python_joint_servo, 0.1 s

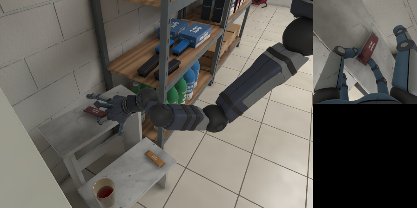R joints 42 36 84 72 -55 53, 289 -536 524, 5 -78 -62, -100 -7 0, 29, tips 0 -23 146, 90 0 145, 0 22 145, -101 0 140. Torso joints 11. Base. Camera 685 -68 1087, -65 -38 -66, -52 86 1
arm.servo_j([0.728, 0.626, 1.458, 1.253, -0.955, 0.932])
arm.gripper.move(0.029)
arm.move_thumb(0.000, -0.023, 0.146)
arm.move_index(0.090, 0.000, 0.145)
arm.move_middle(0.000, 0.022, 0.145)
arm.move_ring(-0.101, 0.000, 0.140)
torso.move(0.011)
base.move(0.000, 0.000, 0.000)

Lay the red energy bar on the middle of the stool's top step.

arm.servo_j([0.744, 0.608, 1.439, 1.198, -0.942, 0.994])
arm.gripper.move(0.014)
arm.move_thumb(0.000, -0.008, 0.139)
arm.move_index(0.091, 0.000, 0.145)
arm.move_middle(0.002, 0.001, 0.135)
arm.move_ring(-0.102, 0.000, 0.140)
